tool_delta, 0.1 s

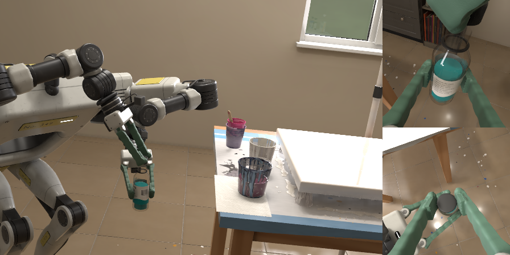R -85 571 1402, 58 81 -12, -19 0 -98, 30. L -81 683 1400, 23 42 -88, -97 4 -24, 44. Camera 673, 3 31 95, 99 -10 0

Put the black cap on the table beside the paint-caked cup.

R526499482502504499490 L505490488501500500494
